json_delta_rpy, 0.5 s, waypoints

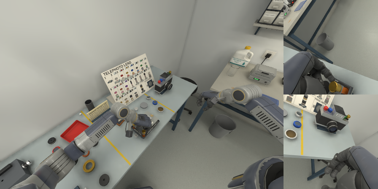R 484 -399 191, 0 0 -100, 99 17 0, 21, tips 14 29 124, 23 64 125, 7 65 125, -10 40 66, -21 39 60. L 432 -61 74, 0 0 -100, -8 100 0, 13, tips 16 -26 125, 16 -63 126, 7 -45 71, -9 -41 63, -22 -40 57. Base. Camera 114 -11 701, 70 -8 -71, -11 -99 0

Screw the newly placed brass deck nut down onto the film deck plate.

{"right": {"position": {"x": 0.1, "y": 0.0, "z": -0.1}, "thumb": {"thumb_x": 0.1, "thumb_y": 0.1, "thumb_z": 0.0}, "index": {"index_x": 0.0, "index_y": 0.4, "index_z": 0.6}, "middle": {"middle_x": 0.0, "middle_y": -0.2, "middle_z": -0.1}, "ring": {"ring_x": -0.1, "ring_y": 0.4, "ring_z": -0.5}, "little": {"little_x": -0.2, "little_y": 0.8, "little_z": -0.6}}, "left": {"grip": 0.00, "thumb": {"thumb_x": -3.2, "thumb_y": -12.6, "thumb_z": -2.1}, "index": {"index_x": 2.8, "index_y": 13.0, "index_z": -2.6}, "middle": {"middle_x": 0.0, "middle_y": 0.0, "middle_z": 0.1}, "ring": {"ring_x": 0.0, "ring_y": 0.0, "ring_z": 0.2}, "little": {"little_x": 0.2, "little_y": 0.0, "little_z": 0.0}}, "base": {"forward": -0.1, "left": -0.1, "turn_left": 0.0}}
